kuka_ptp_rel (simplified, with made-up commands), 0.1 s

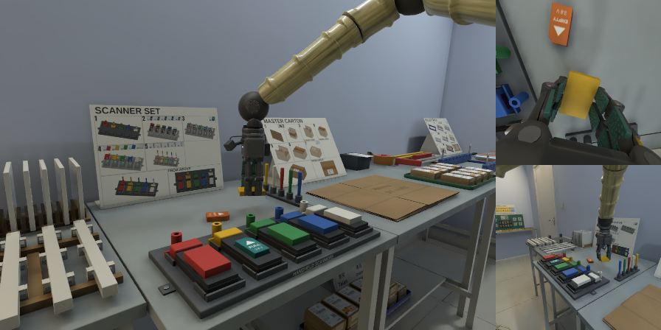R joints 122 32 32 98 -62 -51 -13, 776 -256 73, 0 0 -100, 82 -57 0, 49. Torso joints 634. Base. Camera 187 332 297, 71 -68 -19, -69 -72 2

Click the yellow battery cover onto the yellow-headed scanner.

PTP_REL {A1 1.00, A2 -1.07, A3 -0.66, A4 2.43, A5 -0.17, A6 1.45, A7 6.40}
GRIP(41.0)
SET_torso({t1 1.1})
